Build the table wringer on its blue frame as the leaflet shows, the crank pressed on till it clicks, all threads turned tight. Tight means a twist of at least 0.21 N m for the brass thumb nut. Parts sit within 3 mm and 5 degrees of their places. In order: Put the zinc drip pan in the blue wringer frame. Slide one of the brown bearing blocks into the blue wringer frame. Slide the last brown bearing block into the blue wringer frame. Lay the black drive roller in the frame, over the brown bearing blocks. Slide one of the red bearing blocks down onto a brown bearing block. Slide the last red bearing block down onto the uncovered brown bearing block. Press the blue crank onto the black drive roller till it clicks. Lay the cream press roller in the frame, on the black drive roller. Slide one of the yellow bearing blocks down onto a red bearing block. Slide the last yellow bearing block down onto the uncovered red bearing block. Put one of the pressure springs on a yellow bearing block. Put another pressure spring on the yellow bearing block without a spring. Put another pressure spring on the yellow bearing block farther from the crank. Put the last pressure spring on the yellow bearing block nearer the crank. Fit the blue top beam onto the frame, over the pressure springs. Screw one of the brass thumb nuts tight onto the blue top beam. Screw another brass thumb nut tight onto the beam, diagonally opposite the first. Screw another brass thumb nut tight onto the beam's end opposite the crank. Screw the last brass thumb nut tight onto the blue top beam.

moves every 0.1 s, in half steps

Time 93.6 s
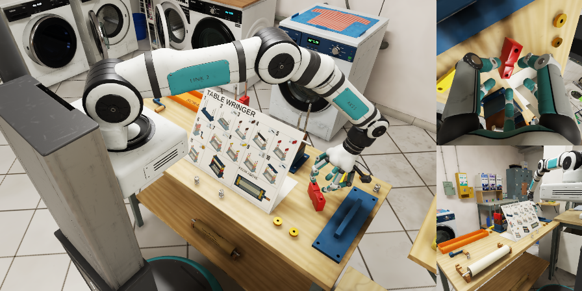C542 R587696427464593496418471548060t500462647i536489647m522531646r478531646l464489646e529576412

Rt500511501i510497500m506508500r493509500l506502501
Ri514495502r491512502
Rt500512500i514495502m506508500r491512502l506502501
Rt500509499i514495501m503504500r491513501l506502501
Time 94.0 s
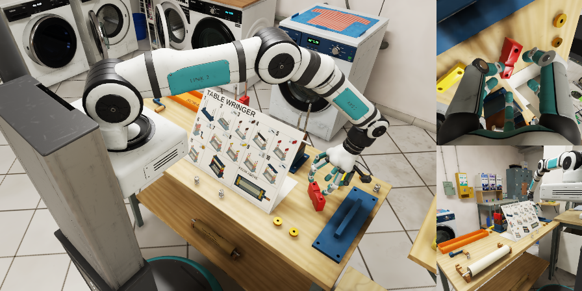C542 R587696427464593496418471548068t500475647i549484648m528539646r469542648l470490647e529576412

Ri512496499r493511499l507502500
Ri511497499r493510499l508502500
Ri509497498r495507499l508502499
Rt500501500i506498499r497504499
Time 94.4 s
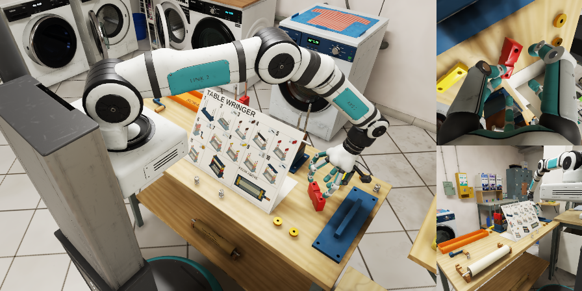C542 R587696427464593496418471548074t500479647i562480647m529539646r461553647l479493647e529576412

Rl503501499
hold
hold
R499510494
R499526489
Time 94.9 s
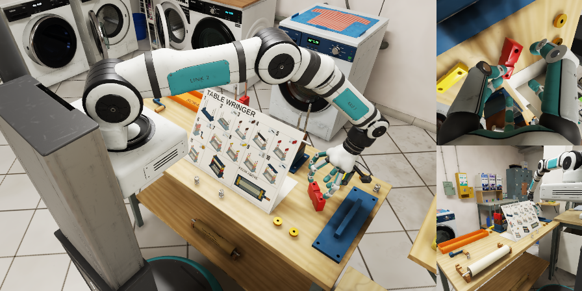C542 R587696426464593496418471548075t500480647i564479647m529539646r461554647l480493647e529577412

R499540489
R500544491
R497540495
R497530499
